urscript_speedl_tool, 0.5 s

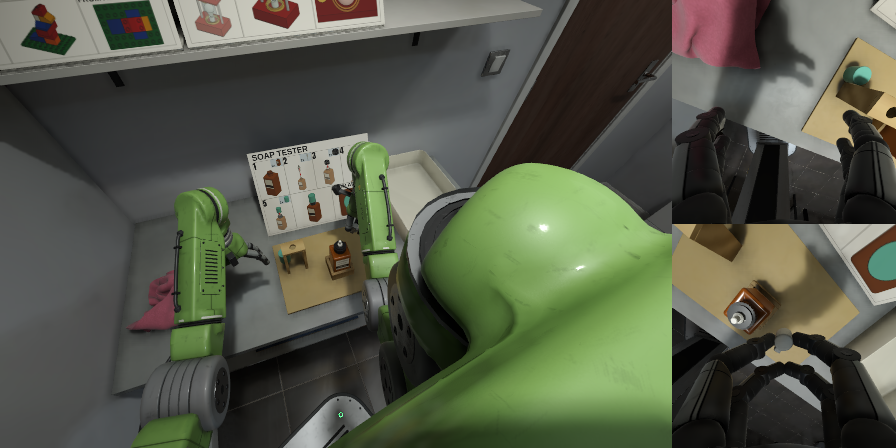R 72 653 497, 1 100 1, 46 -1 89, 15, tips 18 -15 146, 18 16 146, -18 6 143, -18 -6 143. L -257 654 349, 0 100 0, 75 0 66, 126, tips 18 74 147, 18 -74 147, -18 -74 147, -18 74 147. Base. Camera 1641, 0 79 62, 100 0 0

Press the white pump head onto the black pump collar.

speedl(in_tool([0.031, -0.104, -0.033, -0.01, 0.00, 0.25]), a=5) # right
rq_move(255) # right
set_thumb([0.000, 0.000, 0.000]) # right
set_index([0.000, 0.000, 0.000]) # right
set_middle([0.000, 0.000, 0.000]) # right
set_ring([0.000, 0.000, 0.000]) # right
speedl(in_tool([-0.001, -0.001, 0.000, 0.00, 0.00, 0.00]), a=5) # left
rq_move(0) # left
set_thumb([0.000, 0.000, 0.000]) # left
set_index([0.000, 0.000, 0.000]) # left
set_middle([0.000, 0.000, 0.000]) # left
set_ring([0.000, 0.000, 0.000]) # left
set_base([0.000, 0.000, 0.000])
